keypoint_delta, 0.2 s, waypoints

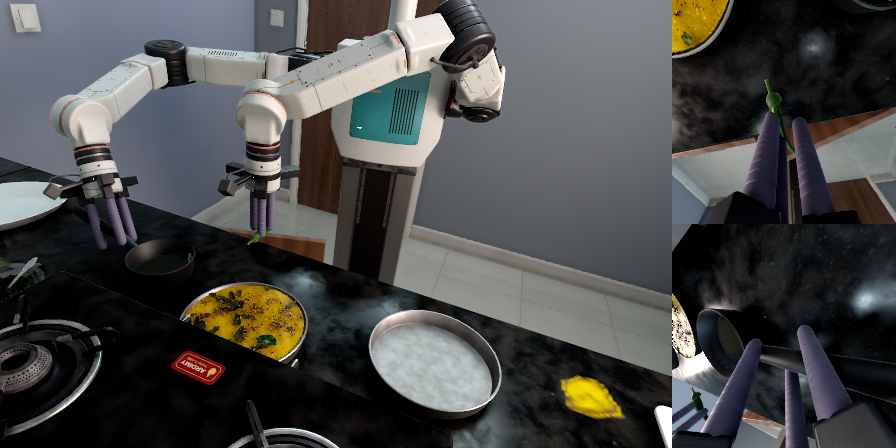R -394 482 723, 32 87 -38, -94 26 -20, 50. L -111 443 753, 0 100 0, -91 0 41, 20. Camera 518, 5 49 87, 100 -10 0

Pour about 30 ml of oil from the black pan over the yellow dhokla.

R512504508487499477485485472 L499500499506500499497500503
